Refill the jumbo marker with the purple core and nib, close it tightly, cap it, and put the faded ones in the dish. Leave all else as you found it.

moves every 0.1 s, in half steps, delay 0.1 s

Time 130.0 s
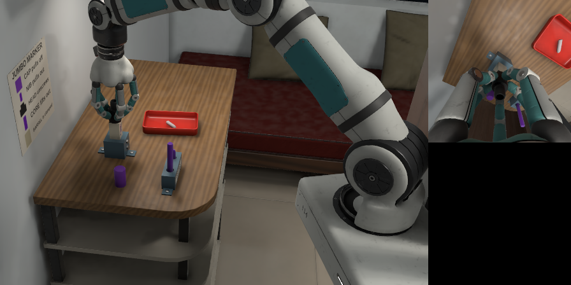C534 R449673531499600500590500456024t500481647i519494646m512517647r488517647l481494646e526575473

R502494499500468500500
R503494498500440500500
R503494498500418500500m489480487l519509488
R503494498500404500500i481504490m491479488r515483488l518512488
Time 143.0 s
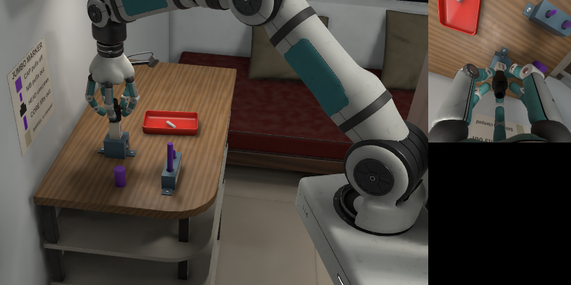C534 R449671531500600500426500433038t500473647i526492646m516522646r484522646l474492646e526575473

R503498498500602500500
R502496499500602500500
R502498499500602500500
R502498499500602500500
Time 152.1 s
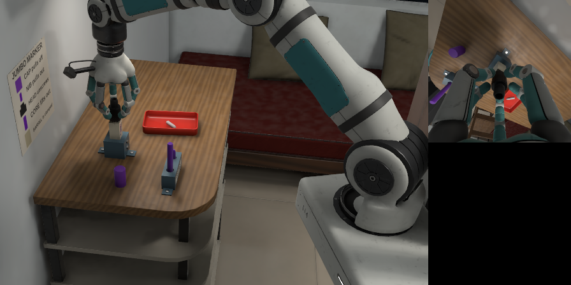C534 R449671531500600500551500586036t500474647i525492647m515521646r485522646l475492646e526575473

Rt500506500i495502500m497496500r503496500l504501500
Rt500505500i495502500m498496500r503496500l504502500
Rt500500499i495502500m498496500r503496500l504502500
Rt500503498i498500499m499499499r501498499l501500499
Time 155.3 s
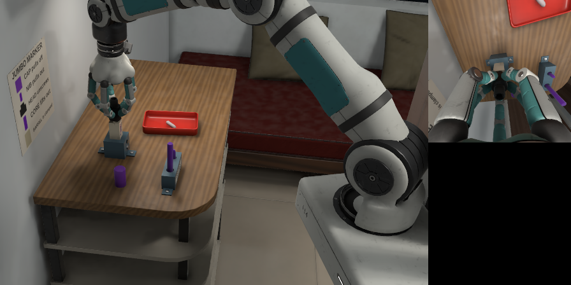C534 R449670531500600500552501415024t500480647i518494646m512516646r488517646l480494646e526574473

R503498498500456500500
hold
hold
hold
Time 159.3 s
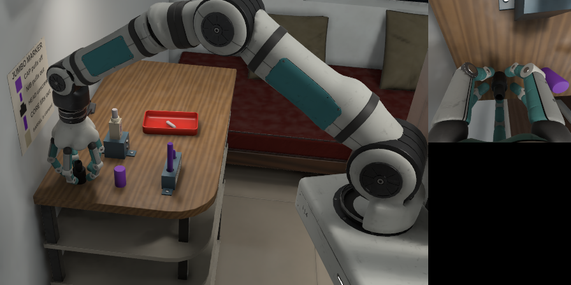C534 R431695501500600499543499410042t500471647i528491646m517524646r483523647l472491646e513584464

R502448499
R503448501
R503442501502502499500
R504440502502506499500
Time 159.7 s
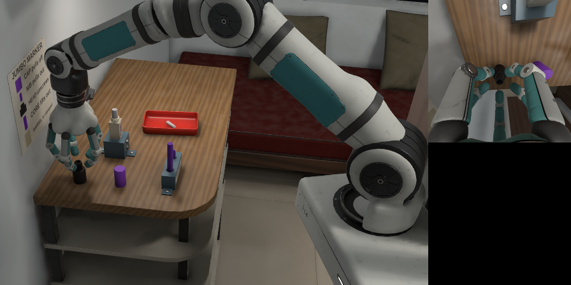C534 R432684501500600500542500409042t500471647i528491646m517524646r483523647l473491647e516579462

R506434506500516500500
R510430512498524501500
R518436524500530500500
R523450537500536500500
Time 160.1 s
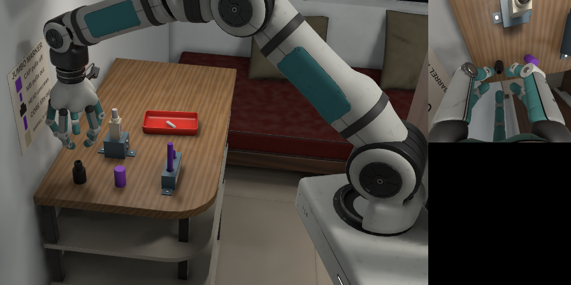C534 R434670505500600500526500404042t500471647i528491646m517524646r483523647l473491647e520573462

R536466558500544500500
R548474576500552500500
R553486585500554500500
R550494584500550500500
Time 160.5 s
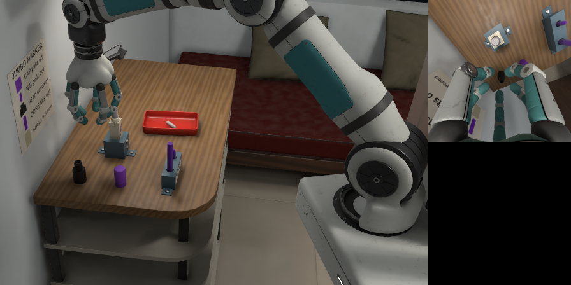C534 R443665520499600500489500401042t500471647i528491646m517524646r483523647l473491647e525572468

R541500566500540500500
R529500543500528500500
R516498521
R506496506502504499500
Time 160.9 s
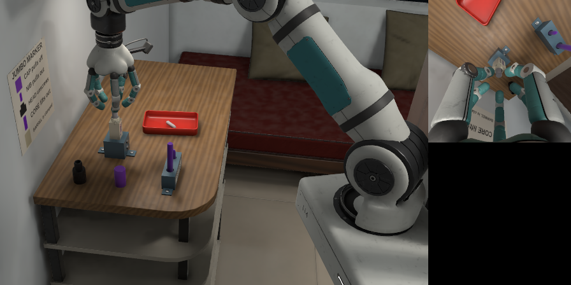C534 R449665531499600499468499405042t500471647i528491646m517524646r483523647l473491647e527573472

hold
hold
R503516498500498500500t500502500i499500500m500499501r501499500l502501500
R502534499t500505500i496501500m498497501r503496500l506502500
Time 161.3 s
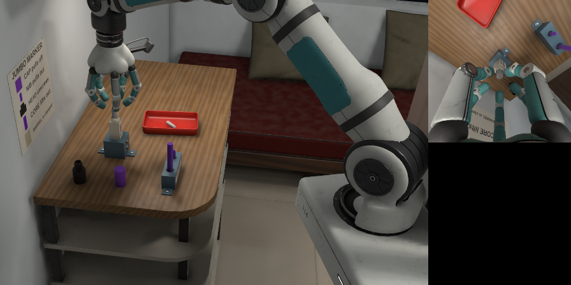C534 R449666531500600500468500405042t500471647i528491646m517524646r483523647l473491647e527573473

R502536499t500505500m497496500
R502526496t500505500i496502500m496495500r503496500
R503514498t500501500i498501500m498498499r501499500
Rt500504498i495502498m497495498r503495498l506502497
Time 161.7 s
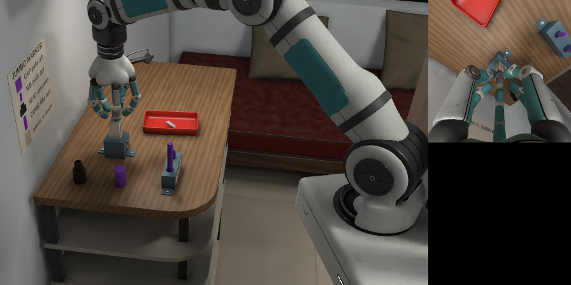C534 R449673531500600500468500405031t500477647i524492647m514519647r486519647l478493647e526575473

Rt500501500i499500500m499498500r501499500l501500500
Rt500502500i497501500m498498500r502498500l501501500
Rt500503501i497501501m498497501r502497501l503501501
Rt500504500m497497500r503496500
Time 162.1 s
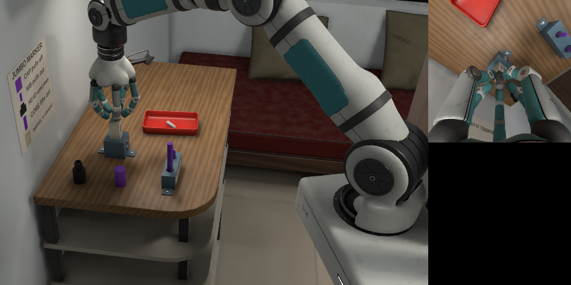C534 R449673531500600500468500405025t500479647i521493646m512517646r488517647l481494647e526575474

Rt500505500i496501500m497496500r503496500l505502500
Rt500505500i495501500m497496500r503495500l505502500
Rt500505500i495502500m497496500r503496500l505502500
Rt500505500i495502500m497496500r503495500l505502500
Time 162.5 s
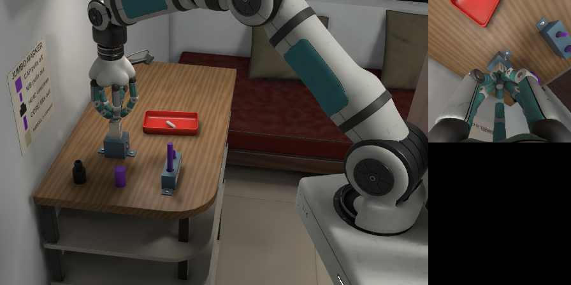C534 R449673531500600500468500405013t500486647i516495647m509512647r491512647l486496647e526575474

Rt500505500i495502500m497495500r504495500l506502500
Rt500500499i495502499m500499499r501499499l501500499
Rt500503498i496501498m497496497r503496497l505501497
Rt500507496i492503495m494492494r506492494l510503494
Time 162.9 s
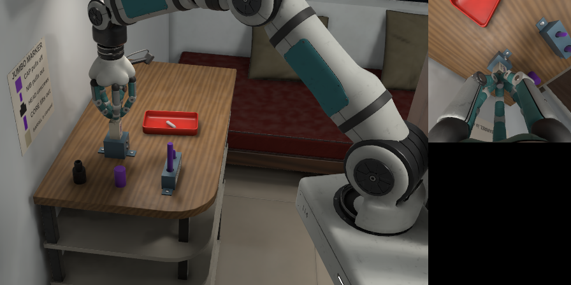C534 R449673531500600500468500405011t500486647i513496647m508511647r492511648l488496648e526575474

Rt500509495i490503493m492490493r508489492l513504492
Rt500507496i492503494m494492494r506491494l510504494
Ri492502495m494492495
hold
hold
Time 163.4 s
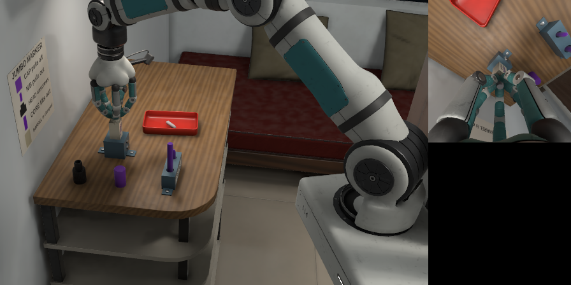C534 R449673531500600500468500405009t500488646i513496646m508511647r493510647l489496647e526575474

R502476499
R502452499t500507496i491503495m493491494r506491494l510504494
R503438498
R503434498i490503495l511504494
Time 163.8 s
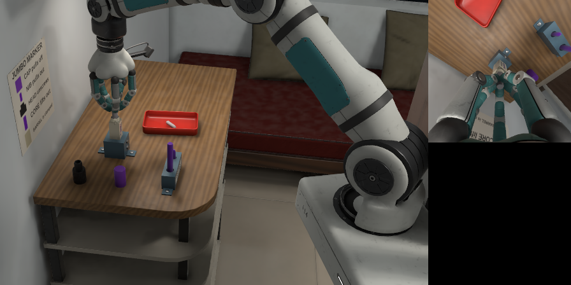C534 R449665531500600500468500405009t500488646i513496646m508511647r493510647l489496647e527573472

R502430499r507490494
R502432499t500508496
R502438499i490503494m493490493r507490493l512504493
R504450500498502501500i489503494m492490493
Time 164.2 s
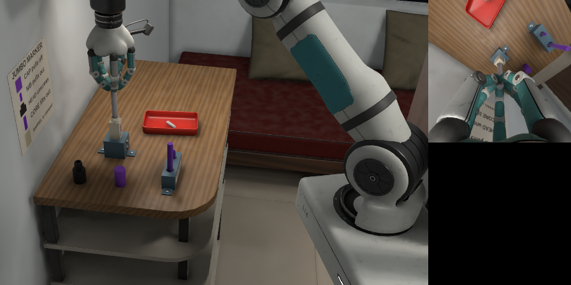C534 R449650531500600500468500405009t500488646i513496646m508511647r493510647l489496647e529570471

R513468509499512506500
R523484518497524511500
R542494533493542519500r507489493
R555500546488560526500t500509495i489503493l513505492
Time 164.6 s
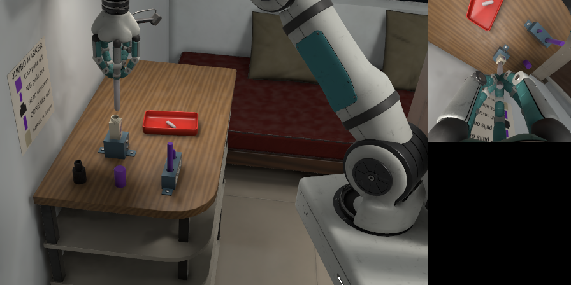C534 R453647535491600498451494413009t500488647i513496646m508511647r493510647l489496647e535566471

R565514554482572532500i488504493m492489493r508489492
R566528556478578537500
R566542556474580538500
R563552552471578537500
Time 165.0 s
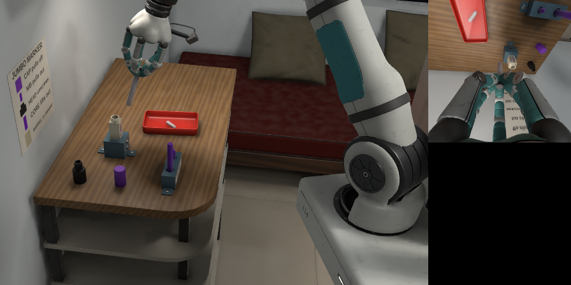C534 R466652547463593495417465456009t500488646i512496646m508510647r493510647l489496647e548560475

R561560552467574537500
R560560550464572537500
R560562550461570539500
R559560548457566541500
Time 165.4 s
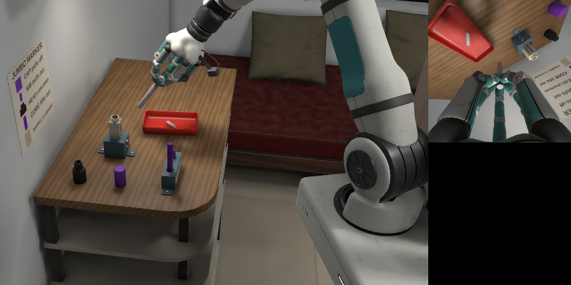C534 R478666559437578499423438516009t500488646i512496646m508510647r493510647l489496647e556562483

R555556546458558538500
R546548540463548535500
R534534528472534527500
R522522517480522517500
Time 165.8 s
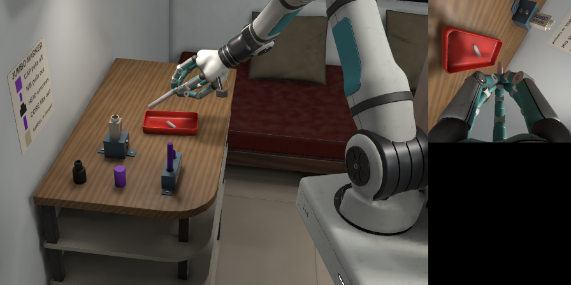C534 R488676568420560506454433558009t500488646i512496646m508510647r493510647l489496647e561569493

R510510508491510508500
hold
hold
hold
hold
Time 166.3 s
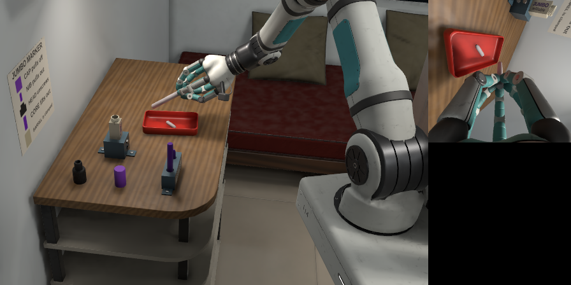C534 R489678569418557507459434563009t500488646i512496646m508510647r493510647l489496647e562571495

hold
R498498497
hold
R498500497
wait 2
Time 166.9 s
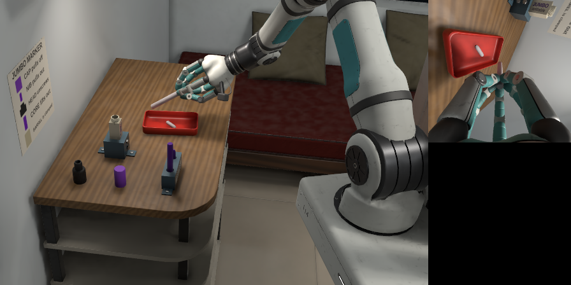C534 R489678569418557507459434563009t500488646i512496646m508510647r493510647l489496647e562571495

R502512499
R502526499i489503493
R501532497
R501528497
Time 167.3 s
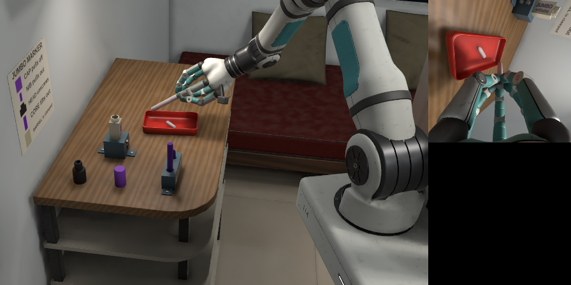C534 R489682569418557507459434563009t500488646i512496646m508510647r493510647l489496647e561573497

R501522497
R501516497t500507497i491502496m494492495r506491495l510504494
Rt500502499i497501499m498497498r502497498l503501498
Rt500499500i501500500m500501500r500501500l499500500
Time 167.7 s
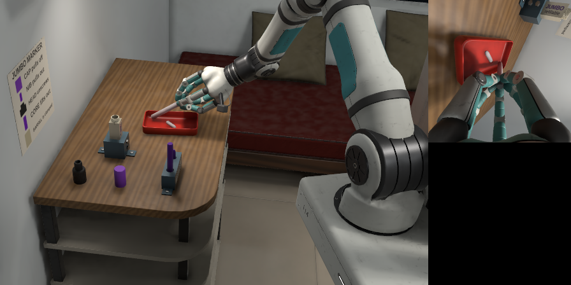C534 R489686569418557507459434563009t500487647i513496647m508510647r493510647l489496647e561576499

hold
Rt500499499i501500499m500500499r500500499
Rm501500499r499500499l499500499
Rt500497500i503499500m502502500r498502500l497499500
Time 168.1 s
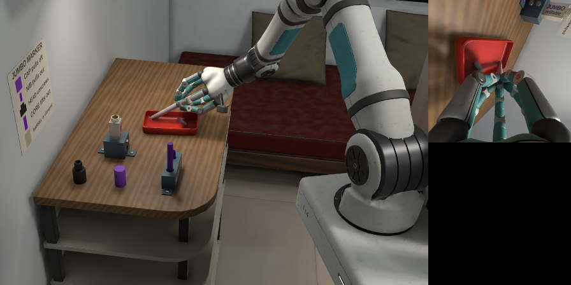C534 R489686569418557507459434563012t500486647i514495646m509512647r492511647l487496647e561575498

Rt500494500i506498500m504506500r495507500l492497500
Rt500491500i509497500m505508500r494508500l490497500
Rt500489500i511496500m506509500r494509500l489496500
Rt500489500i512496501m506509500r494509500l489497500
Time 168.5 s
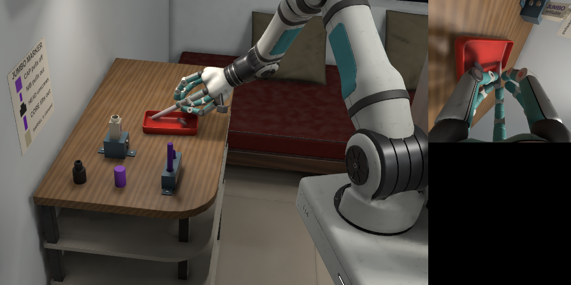C534 R489686569418557507459434563027t500478646i521493646m513518647r487517647l480493647e561575498

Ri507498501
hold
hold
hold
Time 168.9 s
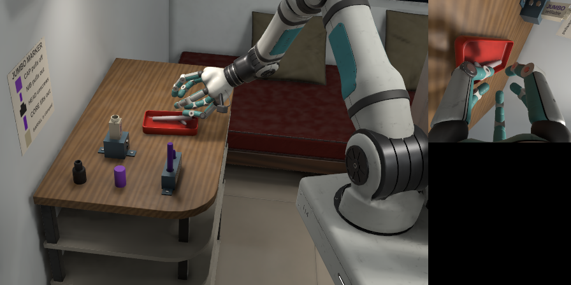C534 R489686569418557507459434563045t500469646i529491647m518525647r482525647l471491647e561575498

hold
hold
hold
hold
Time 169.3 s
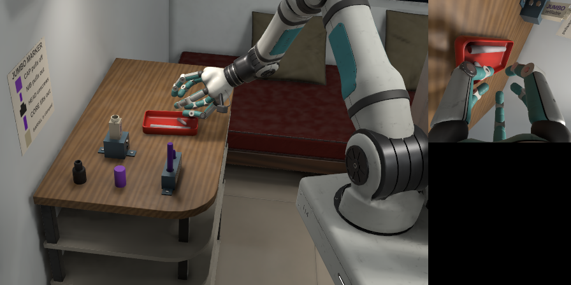C534 R489686569418557507459434563046t500469646i529491647m518525647r482525647l470491647e561575498

hold
R502480499
R501464497t500501500i498501500m499498500r501498500l502500500
R500462488501498497500i497501499m499498499r501498499l503500499
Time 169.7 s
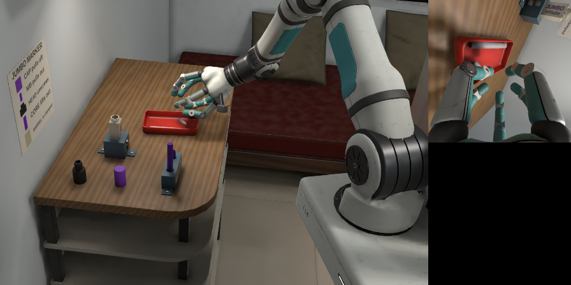C534 R489684569418557507459434563046t500469646i529491647m518525647r482525647l470491647e561573497

R498472478499498491500t500504498i493502497m496494497r504494497l507502497
R497476457498496482500t500502500i499500500m499499500r501499500l502501500
R495476435497492473500t500501500i498500500m499499500r501499500l502501500
R492472415499490465500t500503499i495502498m497496498r503496498l505502498
